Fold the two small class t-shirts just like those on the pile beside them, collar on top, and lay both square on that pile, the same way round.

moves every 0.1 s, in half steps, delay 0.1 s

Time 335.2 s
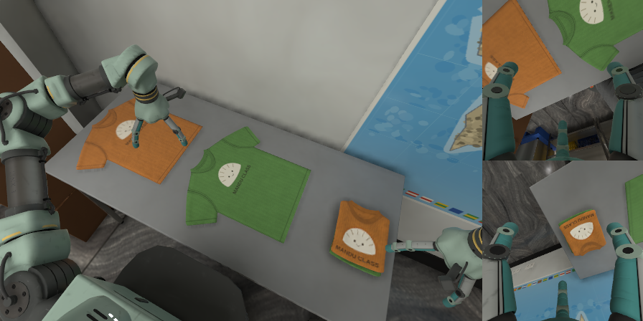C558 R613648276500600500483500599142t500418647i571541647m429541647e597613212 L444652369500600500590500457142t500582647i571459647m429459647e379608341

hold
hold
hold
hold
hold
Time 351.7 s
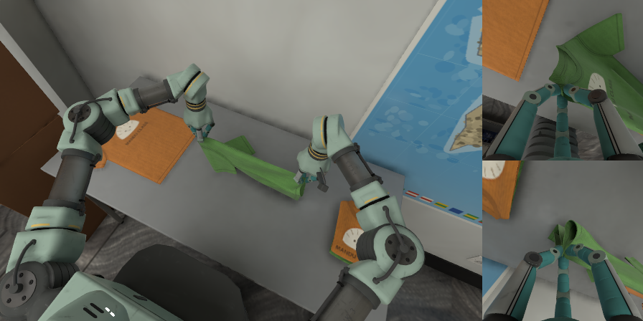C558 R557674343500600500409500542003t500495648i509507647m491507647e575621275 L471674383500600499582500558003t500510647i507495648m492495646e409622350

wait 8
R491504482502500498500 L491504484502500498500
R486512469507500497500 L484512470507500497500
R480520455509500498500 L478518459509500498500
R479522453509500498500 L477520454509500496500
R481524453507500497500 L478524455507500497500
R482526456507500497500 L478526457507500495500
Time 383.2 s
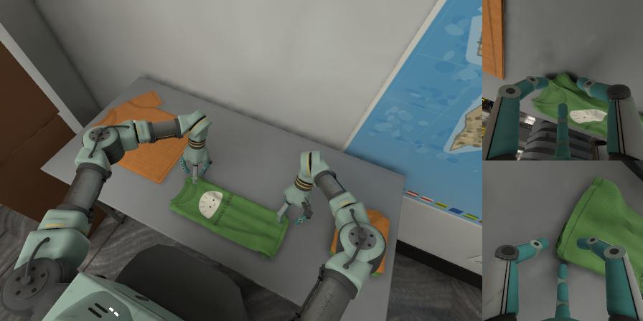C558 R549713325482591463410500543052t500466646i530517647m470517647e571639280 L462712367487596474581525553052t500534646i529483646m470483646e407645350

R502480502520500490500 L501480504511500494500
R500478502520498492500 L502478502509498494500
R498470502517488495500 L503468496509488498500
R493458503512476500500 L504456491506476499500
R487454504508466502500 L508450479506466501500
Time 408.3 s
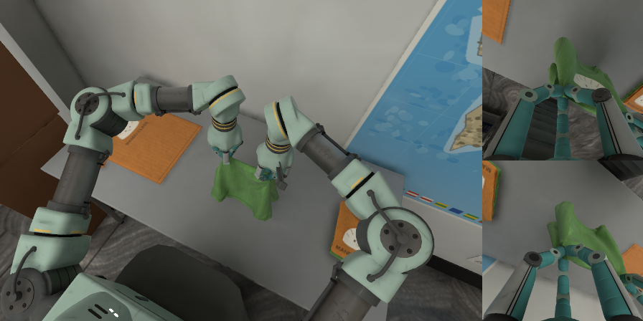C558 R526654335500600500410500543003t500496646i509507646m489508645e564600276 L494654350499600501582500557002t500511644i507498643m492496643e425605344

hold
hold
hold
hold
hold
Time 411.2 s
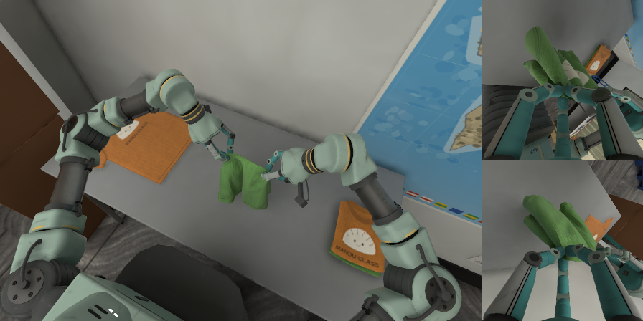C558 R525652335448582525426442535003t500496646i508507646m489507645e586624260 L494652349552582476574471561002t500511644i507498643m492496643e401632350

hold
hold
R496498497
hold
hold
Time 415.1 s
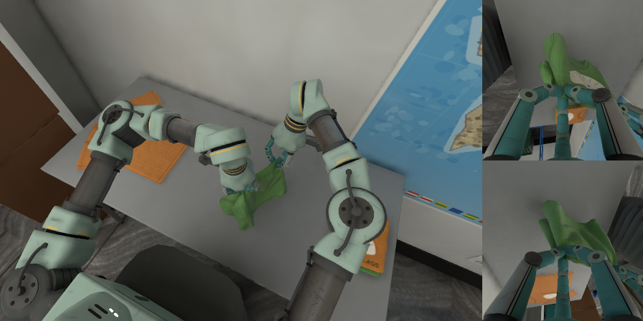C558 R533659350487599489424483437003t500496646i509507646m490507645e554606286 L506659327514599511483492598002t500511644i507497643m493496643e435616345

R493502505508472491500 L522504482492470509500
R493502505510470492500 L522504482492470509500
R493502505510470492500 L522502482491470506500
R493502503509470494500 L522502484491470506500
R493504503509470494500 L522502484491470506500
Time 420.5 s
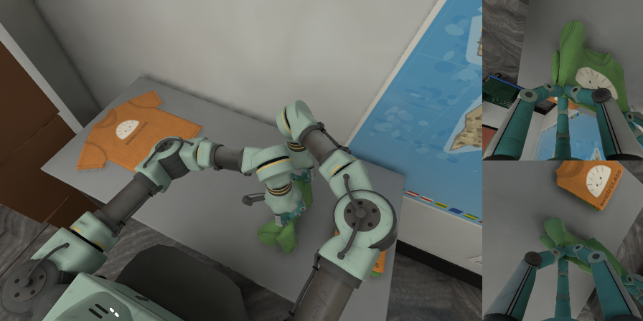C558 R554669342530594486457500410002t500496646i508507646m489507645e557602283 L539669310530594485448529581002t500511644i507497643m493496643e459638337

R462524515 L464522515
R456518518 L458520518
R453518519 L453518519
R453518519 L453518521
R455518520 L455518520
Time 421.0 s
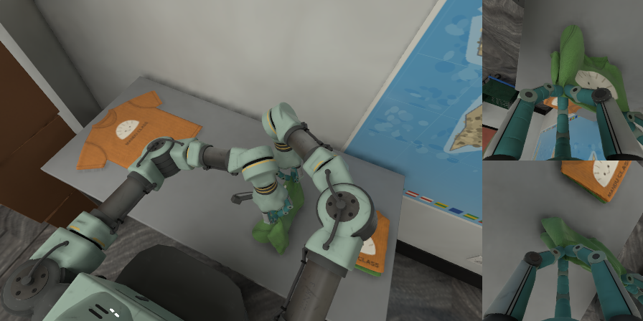C558 R546675346531594485457500410002t500496646i508507646m489507645e551606288 L531675314531594485449530580002t500511644i507497643m493496643e451644341

R455518520 L455518520
R460516516 L458516518
R469510510 L469510512
L485504505
hold
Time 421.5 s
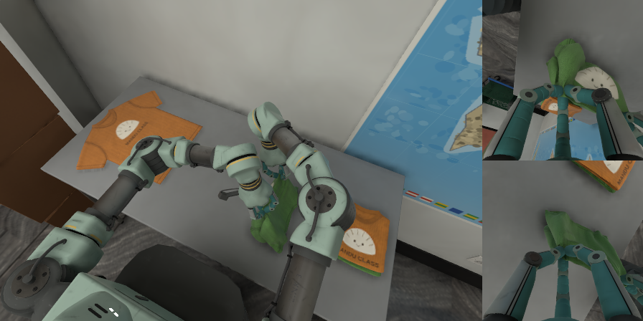C558 R538678350531594485457500410002t500496646i508507646m489507645e544610293 L523678318531594485449530580002t500511644i507497643m493496643e442648344

R500498498 L500498498
hold
hold
hold
hold
hold
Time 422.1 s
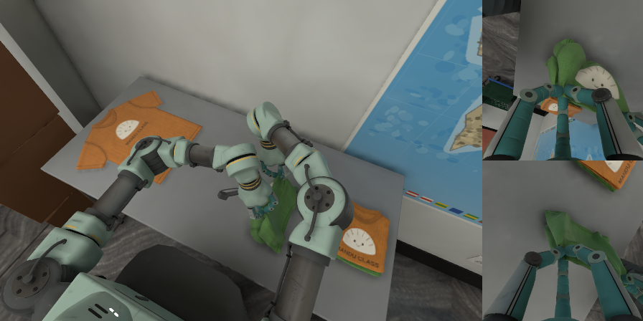C558 R538679350531594485457500410002t500496646i508507646m489507645e544610293 L523678318531594485449530580002t500511644i507497643m493496643e442648344

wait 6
R492514500502500502500 L491514502502498502500
R485530503503500505500 L483530505503498505500
R478544506503500507500 L476544509
R476546509505500507500 L475546511503500505500
R474544509 L476546509503500507500
R474544509505500507500e495546513 L474544509505500507500
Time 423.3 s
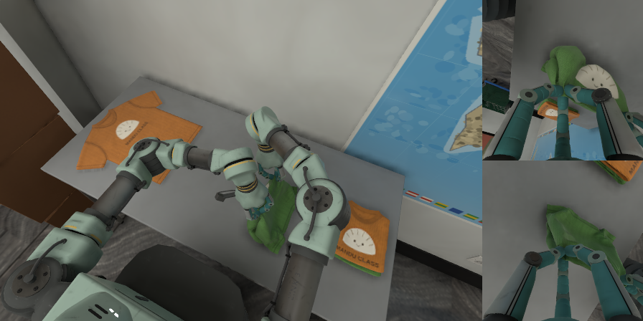C558 R535685351528595487457500410002t500496646i508507646m489507645e544615294 L520685319529595486447527580002t500511644i507497643m493496643e439651345

R474544509e493548513 L474544509505500507500e485526501
R476546509505500507500 L474546509505500507500
R476546509503500507500 L476546509503500507500
R476546509505498507500 L476546509503500507500
R476544509505500507500 L476546509503500507500
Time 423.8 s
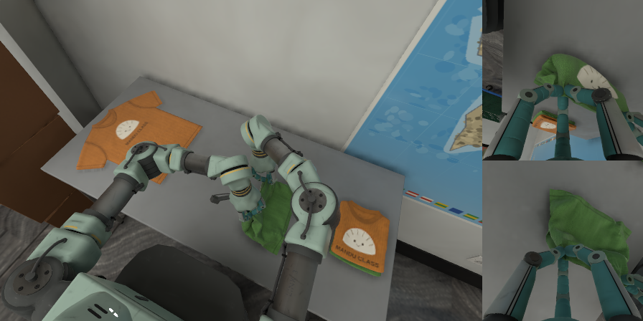C558 R530695354524597489457500410002t500496646i508507646m489507645e543623297 L514695322524597489446522581002t500511644i507497643m493496643e435656345

R476546509505500507500 L476544509503500507500
R476544509503500507500 L476544509505500507500
R476546509503500507500 L476546509505500507500
R476546509503500507500 L474546509505500507500
R476544507505500507500 L476544509503500507500
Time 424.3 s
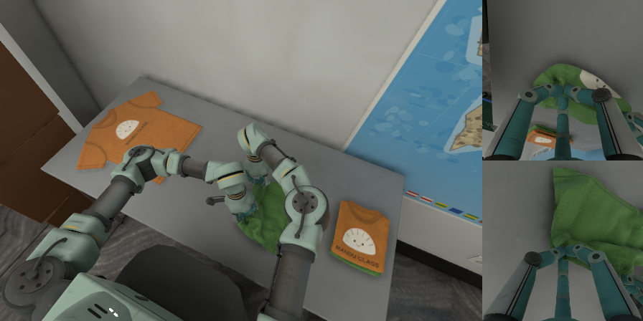C558 R524705357519598491457500410002t500496646i508507646m489507645e541631298 L509705324519598491445518582002t500511644i507497643m493496643e431660345

R483530505 L482528507
L491514502
hold
hold
hold
hold
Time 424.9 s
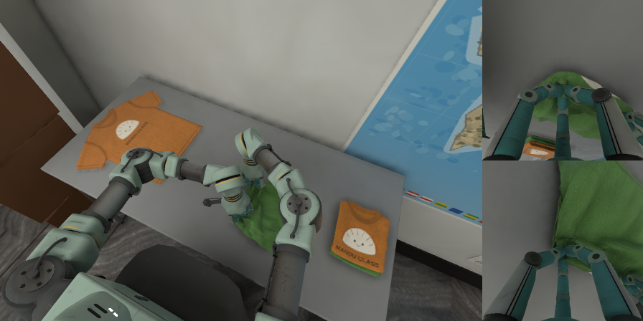C558 R521711358516599493457500410002t500496646i508507646m489507645e539636299 L506711326516598492445515582002t500511644i507497643m493496643e429663345

hold
R503496496
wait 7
R501496496t500522485i473482478m523486482 L498496498t500483490i480511485m521512485
R501494496t500511491i483488486m514491489 L498494498t500492495i489505492m512506492
R501492496t500488499i504500497m496501499 Lt500509501i507495501m493496501
R500492498t500472501i519509500m483509502 L501492496t500521503i521487504m480488504
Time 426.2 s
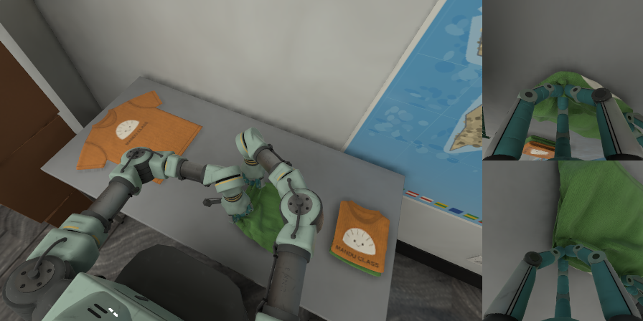C558 R522711358516599493457500410003t500496646i508507646m489507645e540636299 L506711326516598492445515582002t500511644i507497643m492496643e429662345

R500492498t500474501i522512501m481512503 L499492496t500523503i523485504m477486504
R500492498t500480501m483510503 Li518489503m482489503
R500492498t500492500i509505501m492505501 L498492498t500506500i508495501m492495501
R500492498t500497500i502501500m498501500 L498492498i502499500
R500488498 L499488496t500499500
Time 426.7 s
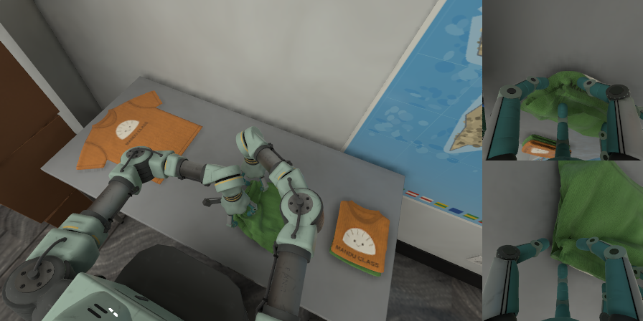C558 R522710358516599493457500410052t500466647i529517646m470517647e540635299 L506710325516598492445515582052t500535647i529483647m470483647e429662345

R500484500 L499486494
R500480500 L499482494
R502480500 L499480494
R502480500 L499480496
R502480500 L499480496
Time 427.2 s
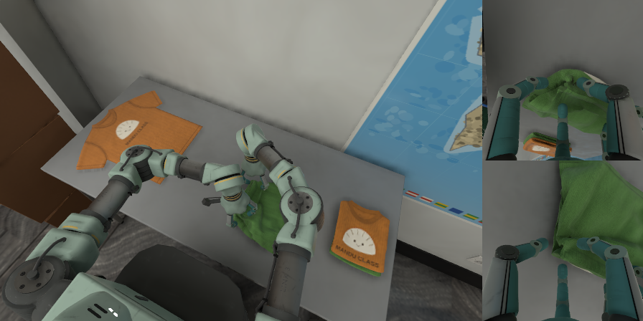C558 R522707359516599493457500410052t500466647i529517646m470517647e539633299 L505707325516598492445515582052t500534647i529483647m470483647e429660345

R502480500 L499480496
R502478500 L499478494
R505464497500500502500 L502464492502500502500
R509448494501500504500 L506450491503500505500
R518436489503500507500 L515438487503500507500
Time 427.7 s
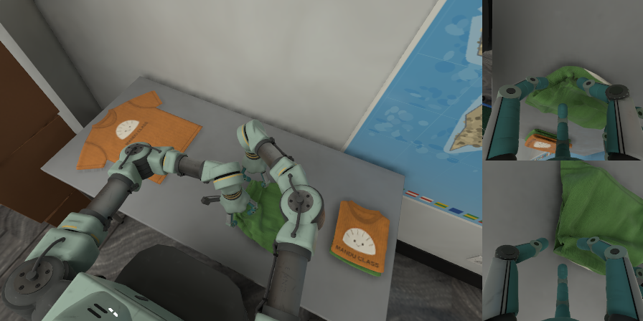C558 R522703359515599493457500410052t500466647i529517646m470517647e539631299 L505703324516598493445515582052t500534647i529483647m470483647e430658346

R527436487505500507500 L522436482503500507500
R536440485503500507500 L529440475503500507500
R542446482503500507500 L534446474505500507500
R547450481503500507500 L539452469505500507500
R551456478503500507500 L543456468503500507500
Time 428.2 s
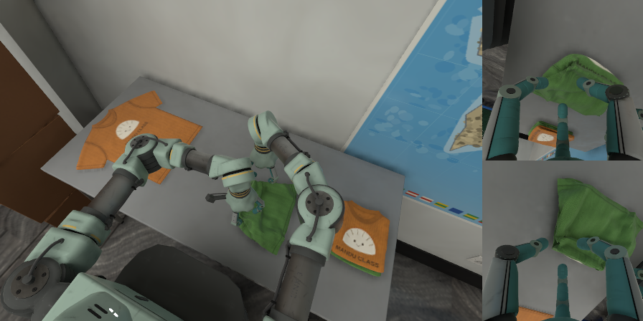C558 R528691358511599495457500410052t500466647i529517646m470517647e547623295 L510691321511599495444510582052t500534647i529483647m470483647e438647346

R555460478503500507500 L546460464503500507500
R558464477503500507500 L548464465503500507500
R558468477503500507500 L548468463505500507500
R560470477503500507500 L550470463505500507500
R560472477503500507500 L551472461
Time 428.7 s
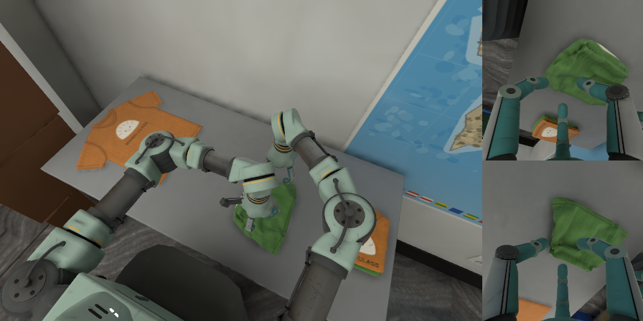C558 R540683354506600497457500410052t500466647i529517646m470517647e558618288 L520683314506600497444505582052t500534647i529483647m470483647e452638341

R560474477503500507500 L551474461503500505500
R560476475503500507500 L551476461503500505500
R556478477503500505500 L546480462503500507500
R540484484 L532486474
L515492485
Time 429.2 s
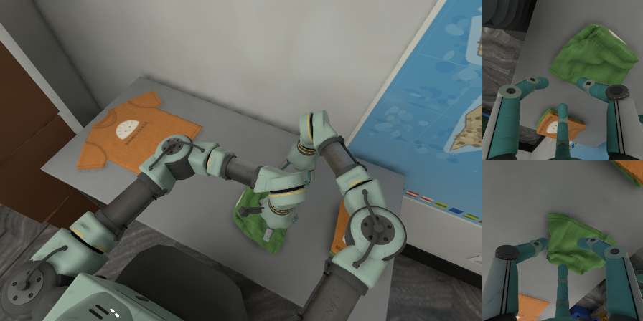C558 R553678349501600499457500410052t500466647i529517646m470517647e567616280 L531678306501600500443501582052t500534647i529483647m470483647e466631332

R503496496
R496498499500500500500
hold
hold
hold
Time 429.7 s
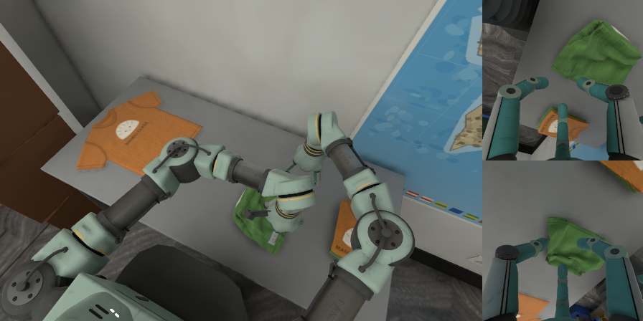C558 R555677348500600500457500410052t500466647i529517646m470517647e569615279 L533677305500600500443500582052t500534647i529483647m470483647e468630330

hold
R494498499
hold
hold
hold
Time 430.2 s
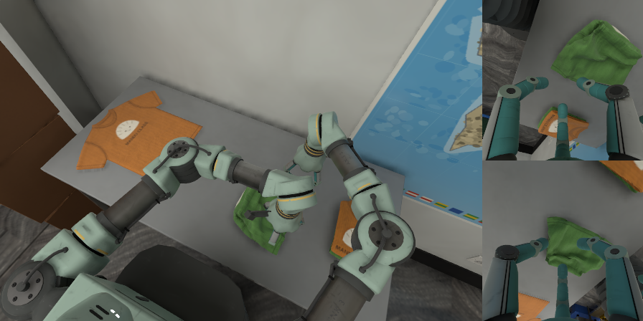C558 R555677348500600500457500410052t500466647i529517646m470517647e569615279 L533677305500600500443500582052t500534647i529483647m470483647e469630330

hold
R498508502500502500500t500505500i497498500m504498500 L498508498500514500500t500494500i496502500m505503500
R497520505500506500500 L500522498500530500500
R496532507500508500500t500505500i497498500m504498500 L500534498500542500500i496502500
R496536509500510500500t500501500i499499500m501500500 L500536498500546500500t500497499i497502499m504502499
R496536507500510500500t500504499i495497499m505497498 L499536496500546500500t500499500i498501500m501500500e504526499
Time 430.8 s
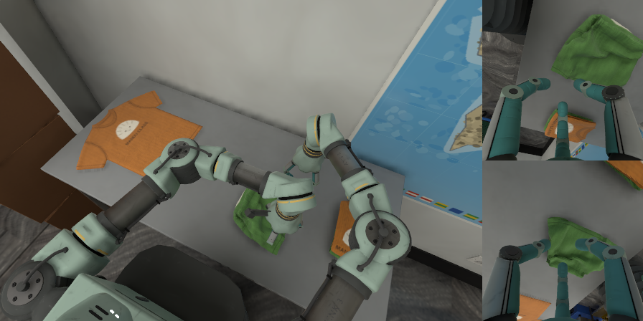C558 R555680349500600500455500411044t500471647i527516646m474515647e568617280 L533681305500600500455500589042t500528647i526485646m474486647e469631330

R494536507500510500500t500501500i498499500m502499500 L499534496500546500500
R494534507500510498500t500503499i497498499m504498499 L501536496500546498500t500501500
R494536507500508498500t500506498i493496498m507495498 L500536498500546498500
R496536507500508498500t500499501i500500501m499500501 L500536498500546498500
R497536505500508500500t500497501 L498536498500546500500
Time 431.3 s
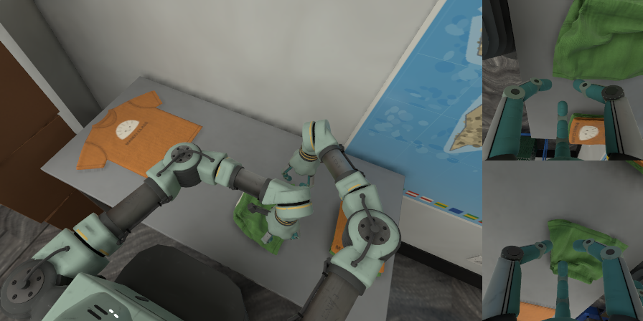C558 R555689351500600500448500414035t500475645i522513645m479513645e567622282 L534689304500600500487500599040t500528647i524486646m476486647e469636330

R497536505500510500500 L498536498500544500500
R497534505502510500500 L501536496500544500500
R497534505502510500500 L500536498500546500500
R497534504500508500500 L498536498500546500500
R497536504500508500500 L498536498500546500500
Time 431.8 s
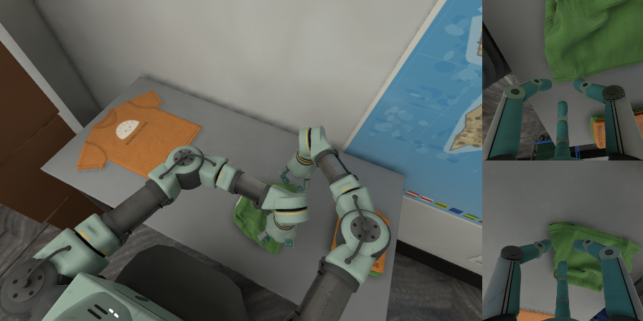C558 R555697353500600500443500418039t500472646i524514647m476514647e566628284 L534697304500600500520500598040t500528646i524486646m476486647e469639329

R495536503500510500500 L498534498500546498500
R495536503500510498500 L498536498500546500500
R495536503500510498500 L498534498500546500500
R498536502500508500500 L498536498500544500500
R498536502500508500500 L498534498500542498500
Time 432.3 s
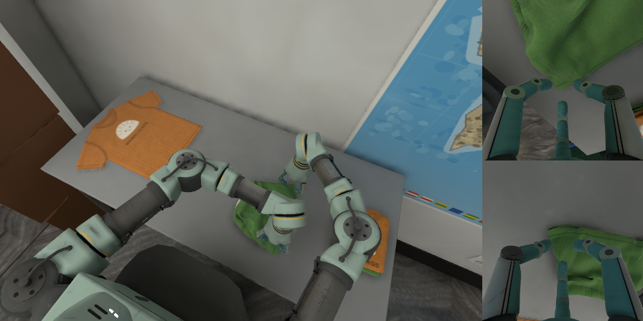C558 R554705354500600500437500422039t500472646i524514647m476514647e565633285 L535705304499600500552500585040t500528646i524486646m476486647e469642329

R498536500500508500500 L498536500500534498500
R496536501 L498536500500522498500
R496536499 L498536500
R496534499 L498534500
R498522498 L498522498
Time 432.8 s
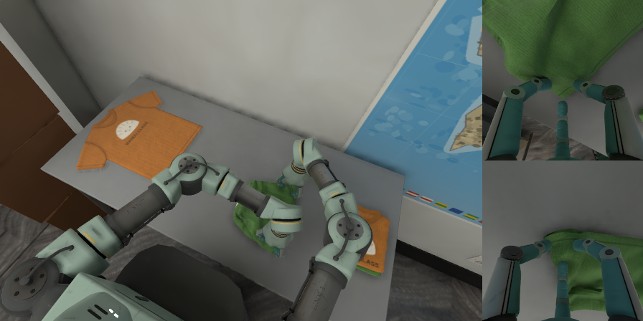C558 R554713355500600499434500425039t500472646i524514647m476514647e563639286 L535714304500600500570500571040t500528646i524486646m476486647e469646328

R498510498
hold
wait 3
Rm499501499
L496498501
hold
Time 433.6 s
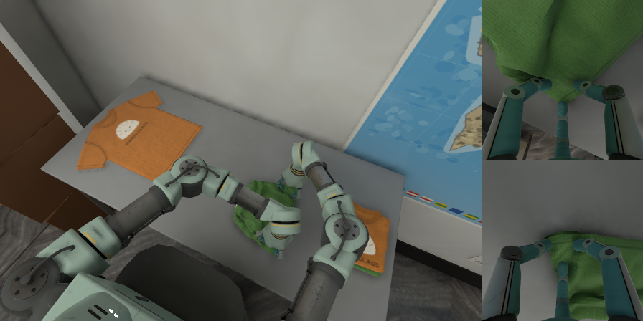C558 R554717355500600500434500425040t500472646i524514647m476514646e563641286 L535717303500600500570500572040t500528646i524486646m476486647e470648328

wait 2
Rm500500501
hold
R498500498
R498502498 L498500500
R496504497 L498502500
R496504497 L498504500
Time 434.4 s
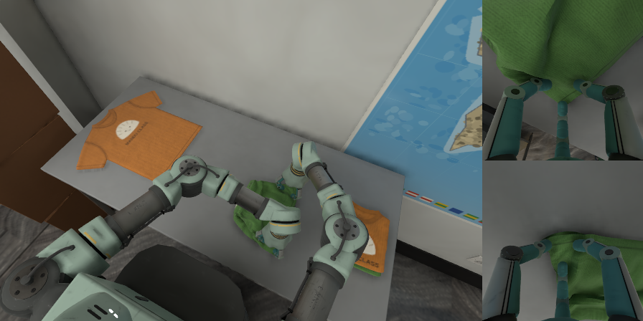C558 R554717355500600500434500425040t500472646i524514647m476514646e563641286 L535717304500600500570500572040t500528646i524486646m476486647e469648328

L496504497
R498502498
R498502498m500501501
R498504498 L498500500
hold
L498502500
hold
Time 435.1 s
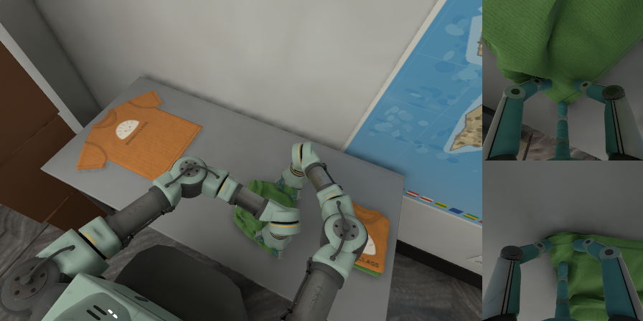C558 R554717355500600500434500425039t500472646i524514647m476514646e562642286 L535718304500600500570500572040t500528646i524486646m476486647e469648328

L498502500
R498504498 L498502500
Rm499501501
Lt500500501i501499501
Lm500501500
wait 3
Rm498500501
R499506496t500505500i496498500m503497501 Lt500494500i496502500m505502500
R497504495m504497500
Rt500505500i495497500 L498504500t500494500i496502500m505502500
Rt500505500i495497500m504498500 Lt500494500i496502500m505503500
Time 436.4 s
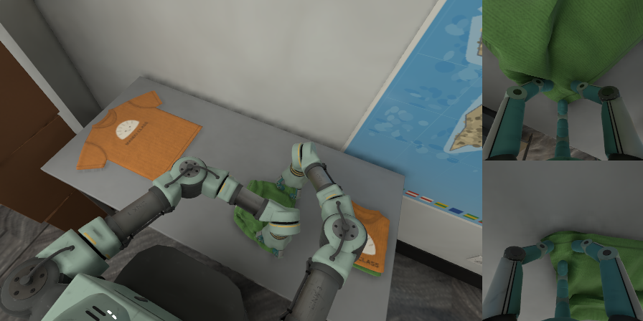C558 R554717355499600500434500425032t500476646i521512647m479512646e562642287 L535718304501600500570499572031t500523647i521488646m479488647e469649328

Rt500505500i495497500m504498500 Lt500494500i496502500m504503500
R501504496t500505500i495497500 Lt500495500i496502500m505503500
Rt500505500i495497500m503498501 Lt500495500i496502501m505503500
Rt500505500i495497500m503498501 L496502499t500495500i497502501m505503500
R500506498t500505500i495497500 L496502499500500502500t500495500i496502500m505503500
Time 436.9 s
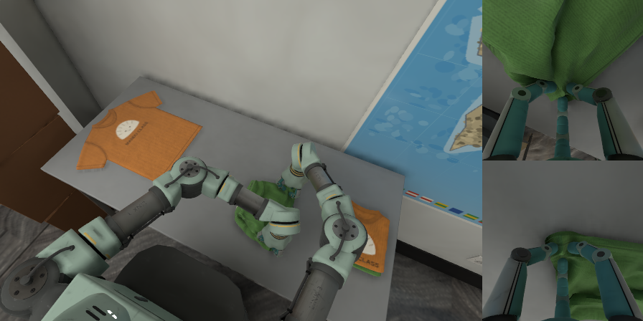C558 R554718355500600500434500425019t500483647i515508647m483510646e562642286 L535718304501600500570499572017t500515647i516490647m485492647e469649328

R500506498t500505500i494497499m504498500 Lt500495500i496503500m505503500
Rt500505500i494496499 Lt500494500i495503500m505503500
R499504496t500505500i494496499m503498501 Lt500494500m505503500
Rt500505500i494496499m503498501 Lt500498499i495503500m506504499
Rt500506500i494496499m499500501 Li495503500m507504499
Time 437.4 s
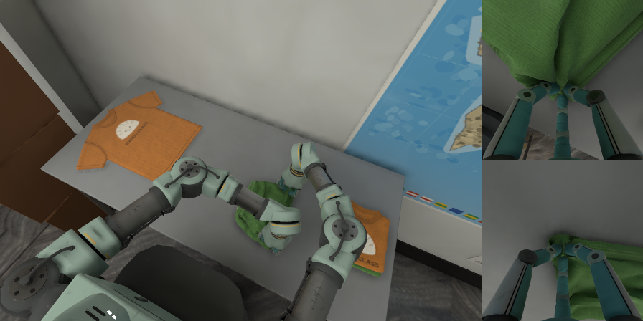C558 R554718355500600500434500425008t500490647i509506648m487507646e562642287 L535718304500600501570500572007t500509648i512493647m490494648e470648328

R500506498t500507499 Li494504499m503502498
Rt500508499i497498498 Lt500497498i497502498m504503497
R500506498t500508496i490493494m507496497 Lt500487494i486507491m515508490
Rt500516490i479486485m519489490 L498502498t500479489i477513483m525514482
R499504496t500523484i470480475m527484481 Lt500474484i471516476m531518474
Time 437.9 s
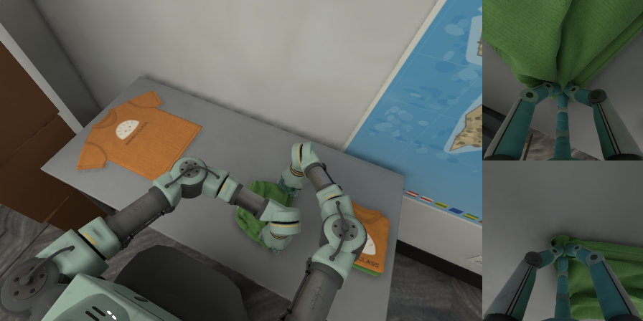C558 R554718355500600500434500425005t500493648i508508649m488507646e562642287 L534718304500600500570500572004t500510647i509495647m492495647e470648328

Rt500525483i468478473m527484480
L496502499i472516477
R496504497
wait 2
L496504499
R496504497 L496504501
L496502501
R495504497
L496504501
hold
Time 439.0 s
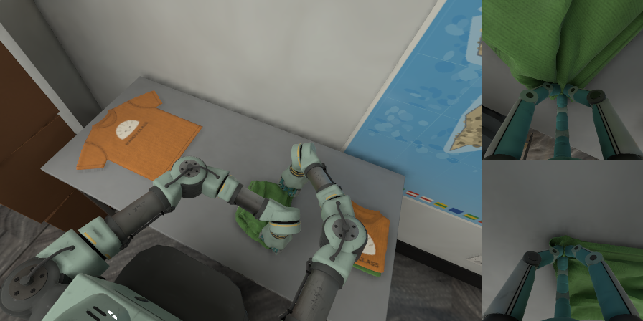C558 R554718355500600500434500425002t500494647i507507648m490506645e562642286 L534718304500600500570500571003t500509647i509495646m492494647e469648328

L496502501
R497506495 L495502503
hold
R495504495 L495504503
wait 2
R496506497 L496502501
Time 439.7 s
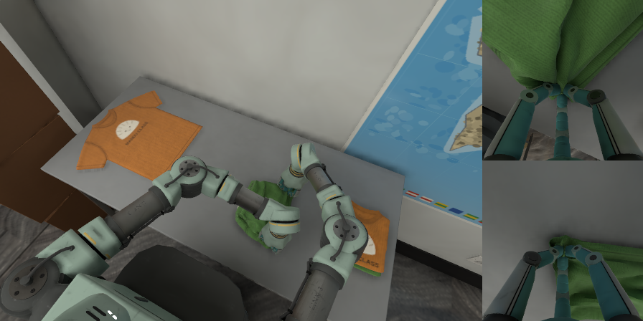C558 R554718354500600500434500425002t500494647i507507648m490506645e563642286 L534718304500600500570500571003t500509647i509495646m492494647e469648328

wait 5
R487486502 L487484504
R479468504 L478466508
R470452508 L471450511
R468442508 L469442510
R468440508 L470442508
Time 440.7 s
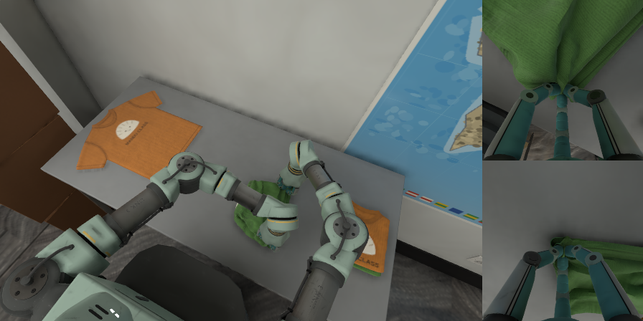C558 R552714355500600500434500425002t500494647i507507648m490506645e562639287 L532714306500600500570500572003t500509647i509495646m492494647e467646331

R470440508 L470442508
R470442508 L472442509
R469442510 L469442510
R470442508 L471442511
R469442510 L469444510
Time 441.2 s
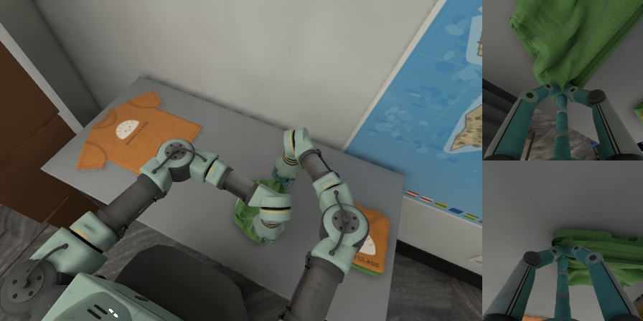C558 R546703357500600500434500425002t500494647i507507648m490506645e559632289 L526702308500600500570500572003t500509647i509495646m492494647e462637335

R470442508 L470444508
R472442509 L469444510
R472442509 L472442509
R472446509 L474446509
R479462504 L481460504
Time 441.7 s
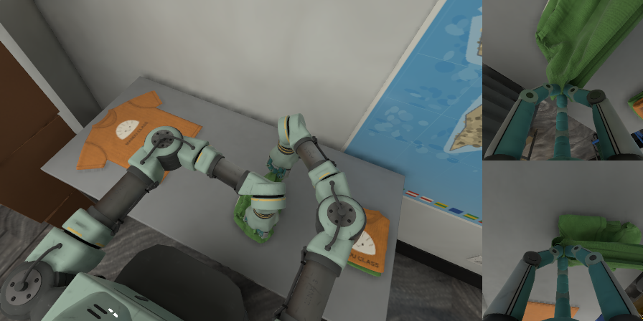C558 R540691360500600500434500425002t500494647i507507648m490506645e555625291 L520691310500600500570500572003t500509647i509495646m492494647e456629338

hold
hold
R498498498 L498498500
hold
hold
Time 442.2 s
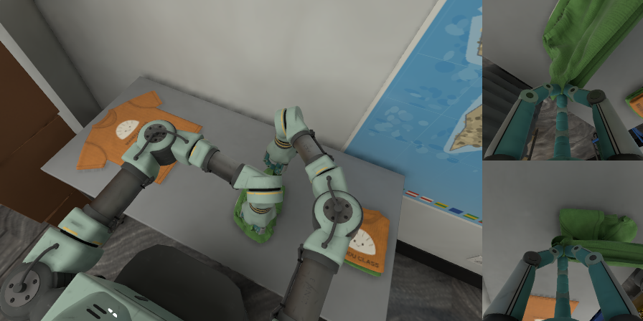C558 R537686361500600500434500425002t500494647i507507648m490506645e553622292 L518686311500600500570500572003t500509647i509495646m492494647e454626339

hold
hold
L498498498
hold
hold
hold
hold
hold
hold
hold
hold
hold
R498496498
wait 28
R493482503502502500500 L490484500500498500500
R487468505502506500500 L479468502500494500500
R482454511502508500500 L473456505500490500500e473484511
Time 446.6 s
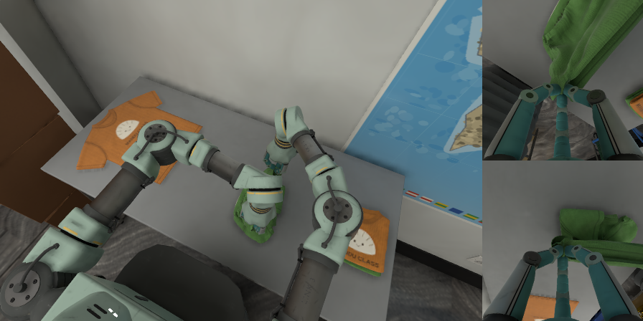C558 R537686361500600500434500425002t500494647i507507648m490506645e553622292 L518686311500600500570500572003t500509647i509495646m492494647e454626339

R478452510500508500500 L468452506500488500500
R480452510500508500500 L470454506500490500500
R480454510500508500500 L471452504500490500500
R482452511500510500500 L471452504500490500500
R482454511500508500500 L471452502500488500500
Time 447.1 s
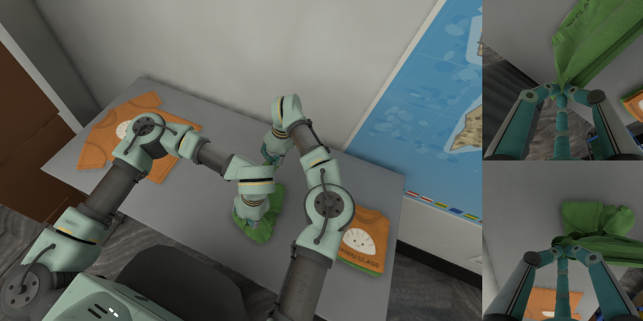C558 R534677364500600500429500429002t500494647i507507648m490506645e547617294 L512677312500600500564500577003t500509647i509495646m492494647e448621341

R482452511500508500500 L471454504500490500500
R482452511500508500500 L471454504500488500500
R480454510500508500500 L471454504500490500500
R482454509500510498500 L471454504500490500500
R482454509502508498500 L471454504500490500500
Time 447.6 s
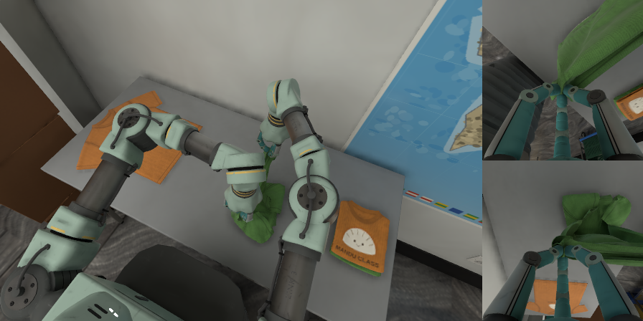C558 R530667367499600500425499434002t500494647i507507648m490506645e539613296 L506667314500600500558500582003t500509647i509495646m493494647e443615342

R482456507502508498500 L473456503500490500500
R487468504502506500500 L480468500500492502500
hold
hold
R503500495500500500500
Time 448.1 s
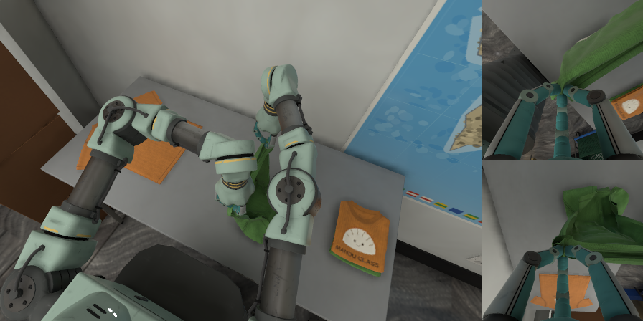C558 R526659369500600501422500438002t500494647i507507648m490506645e530610298 L501660315500600500553500585003t500509647i509495646m493494647e438610343

hold
R501500494
hold
hold
hold
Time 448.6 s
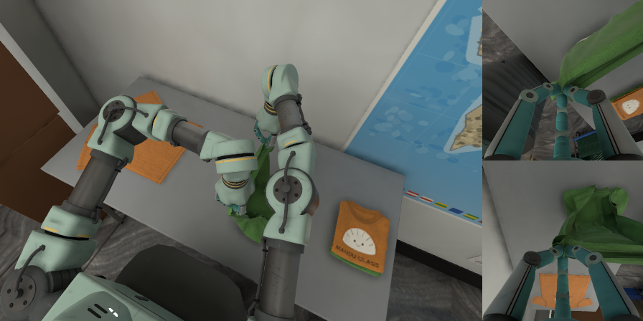C558 R527659369500600500422500438002t500494647i507507648m490506645e529611298 L501660315500600500552500585003t500509647i509495646m493494647e438610342

hold
R499498494 L501498496
R499492494 L499492496
R499482494e491492504 L499482496e500490502
R501468494e493478505 L499468496e500476502
R502456492e497462504 L501454496e500462502
R502444492e487460505 L501444496e500452500
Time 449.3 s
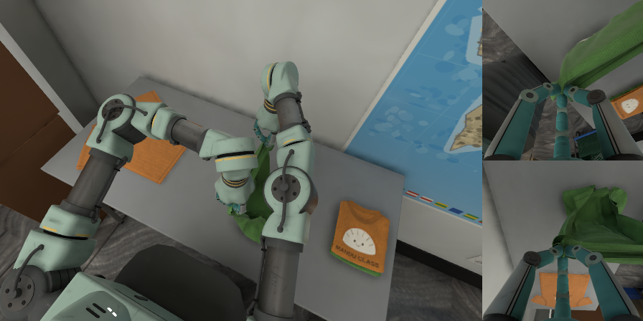C558 R526657369500600500422500438002t500494647i507507648m490506645e528609299 L501657315500600500552500585003t500509647i509495646m493494647e438608342

R502444492e485460505 L501442496e500450500
R501446494e484462507 L499444496e500452500
R501450494e491460504 L499448496e500454502
R501448494e491458504 L499446496e500452502
R502450492e495456503 L501448496e500452502
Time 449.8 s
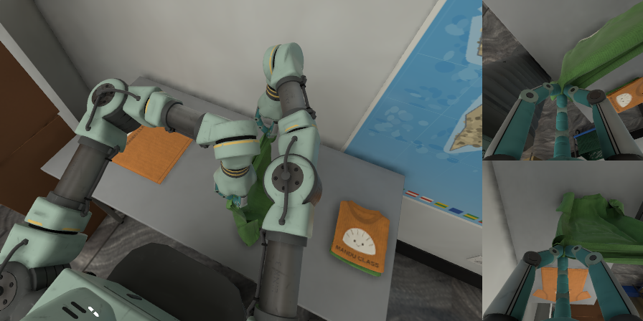C558 R526645369500600500422500438002t500494647i507507648m490506645e527598299 L501646315500600500553500585003t500509647i509495646m493494647e438597342

R502452492e495458503 L501450496e500454502
R502452492e493460503 L501450496e500454502
R502450492e493460505 L499450496e500454502
R500452492e495460505 L499450496e500454502
R500454492e495460503 L499452496e500456502
